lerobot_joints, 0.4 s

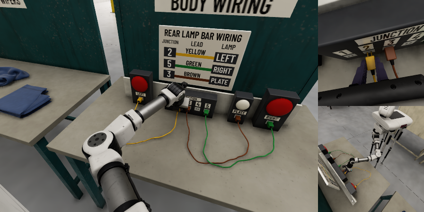R joints -67 81 85 85 116 63 -31, 889 268 60, 56 10 -82, 19 -98 1, 21. Torso joints 620. Base. Camera 246 41 604, 69 38 -62, 48 -88 0
{"j1.pos": -67.3, "j2.pos": 80.7, "j3.pos": 85.1, "j4.pos": 84.5, "j5.pos": 116.5, "j6.pos": 63.2, "j7.pos": -31.3, "grip.pos": 19, "t1.pos": 619.8, "forward.pos": 0.0, "left.pos": 0.0, "turn_left.pos": 0.0}

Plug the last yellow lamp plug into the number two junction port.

{"j1.pos": -65.5, "j2.pos": 80.9, "j3.pos": 84.8, "j4.pos": 81.7, "j5.pos": 115.9, "j6.pos": 62.7, "j7.pos": -30.0, "grip.pos": 0, "t1.pos": 619.8, "forward.pos": -0.1, "left.pos": 0.0, "turn_left.pos": 0.0}
